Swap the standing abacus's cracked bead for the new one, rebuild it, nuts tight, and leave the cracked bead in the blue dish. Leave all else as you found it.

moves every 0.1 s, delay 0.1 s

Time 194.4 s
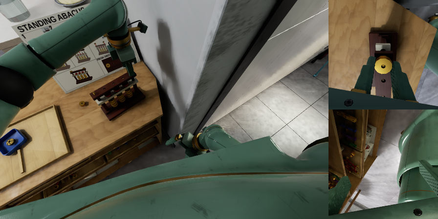C562 R515662281443582494574548453110e599599238 L468602347500600500539500408026e421554292

L500500498500517500500e504511498
L502499499500518500500e518531494
L502498499500518500500e540551487
L500500499500514500500e550550484
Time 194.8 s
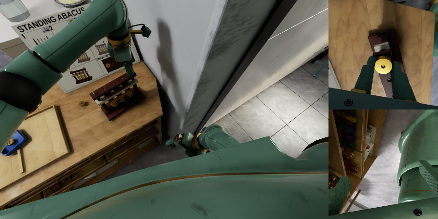C562 R515662281443582494574548453110e599599237 L469602347500600500513500401026e424560291

L499501499e535529489
L499502499500502501500e514510496
Le503502499
hold
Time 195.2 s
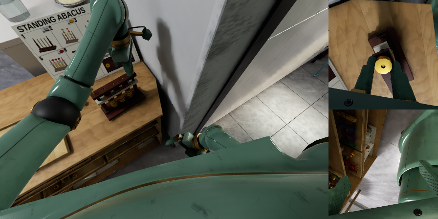C562 R515662281443582494574548453110e598599238 L469602347500600500500500400026e437573286

hold
L499500499500499500514
L499500499500499500512
hold
